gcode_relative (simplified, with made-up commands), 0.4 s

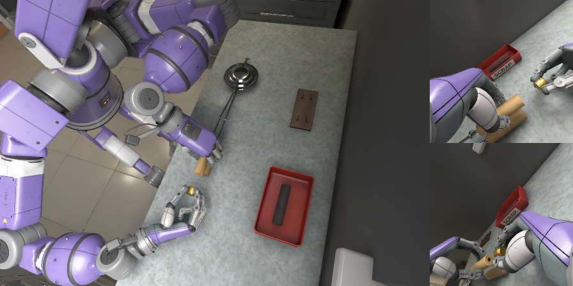R 507 -124 66, -22 97 0, 95 22 -20, 13, tips 14 32 124, 23 59 126, 6 62 125, -10 43 56. L 490 -34 71, 0 -2 -100, -99 -14 0, 19, tips 15 -27 124, 21 -61 125, 5 -61 125, -13 -59 121. Base. Camera 714 -174 633, -35 30 -89, 84 52 -16

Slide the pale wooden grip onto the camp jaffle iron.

T1 G91 G1 X-7.9 Y32.4 Z0.6 A0.0 B0.0 C0.0 S0.0
T2 G91 G1 X-3.4 Y13.8 Z-0.1 A0.0 B0.0 C0.0 S3.8
